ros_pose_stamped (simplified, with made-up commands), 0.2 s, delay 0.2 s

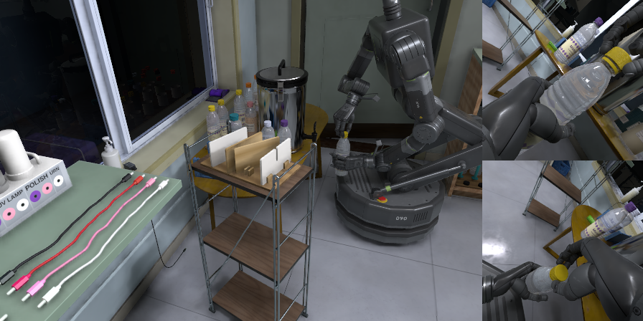R 263 71 546, 0 0 -100, 69 72 0, 27, tips 15 24 125, 24 68 126, 6 66 126, -10 43 56, -22 42 51. L 291 48 419, 75 -66 -2, -66 -75 -4, 28, tips 16 -18 124, 24 -72 128, 4 -52 116, -13 -56 119, -28 -88 110. Base. Camera 534 1560 1278, 13 -85 -51, -99 -12 -6
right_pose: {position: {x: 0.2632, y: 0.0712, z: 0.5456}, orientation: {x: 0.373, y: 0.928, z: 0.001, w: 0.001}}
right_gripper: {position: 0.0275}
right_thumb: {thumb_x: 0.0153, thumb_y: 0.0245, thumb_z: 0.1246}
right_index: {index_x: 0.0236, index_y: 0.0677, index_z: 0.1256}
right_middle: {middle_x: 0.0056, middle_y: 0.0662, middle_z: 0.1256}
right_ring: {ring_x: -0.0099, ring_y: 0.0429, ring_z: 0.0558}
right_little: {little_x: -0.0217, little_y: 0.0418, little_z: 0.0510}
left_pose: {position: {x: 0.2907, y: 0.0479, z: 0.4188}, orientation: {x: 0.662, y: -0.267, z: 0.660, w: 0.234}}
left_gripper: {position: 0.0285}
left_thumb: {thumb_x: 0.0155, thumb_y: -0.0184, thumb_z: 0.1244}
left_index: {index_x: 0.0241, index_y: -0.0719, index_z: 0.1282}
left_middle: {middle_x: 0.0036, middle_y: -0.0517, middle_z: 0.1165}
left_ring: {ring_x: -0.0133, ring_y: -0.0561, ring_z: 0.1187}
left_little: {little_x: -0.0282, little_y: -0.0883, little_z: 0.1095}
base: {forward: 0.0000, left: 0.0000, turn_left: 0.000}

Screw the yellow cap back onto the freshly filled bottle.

right_pose: {position: {x: 0.2634, y: 0.0703, z: 0.5448}, orientation: {x: -0.079, y: 0.997, z: 0.001, w: -0.001}}
right_gripper: {position: 0.0364}
right_thumb: {thumb_x: 0.0153, thumb_y: 0.0205, thumb_z: 0.1243}
right_index: {index_x: 0.0236, index_y: 0.0713, index_z: 0.1255}
right_middle: {middle_x: 0.0055, middle_y: 0.0724, middle_z: 0.1254}
right_ring: {ring_x: -0.0099, ring_y: 0.0407, ring_z: 0.0603}
right_little: {little_x: -0.0213, little_y: 0.0391, little_z: 0.0553}
left_pose: {position: {x: 0.2909, y: 0.0477, z: 0.4194}, orientation: {x: 0.665, y: -0.268, z: 0.657, w: 0.233}}
left_gripper: {position: 0.0137}
left_thumb: {thumb_x: 0.0168, thumb_y: -0.0258, thumb_z: 0.1242}
left_index: {index_x: 0.0240, index_y: -0.0696, index_z: 0.1280}
left_middle: {middle_x: 0.0046, middle_y: -0.0489, middle_z: 0.1146}
left_ring: {ring_x: -0.0133, ring_y: -0.0562, ring_z: 0.1187}
left_little: {little_x: -0.0266, little_y: -0.0889, little_z: 0.1095}
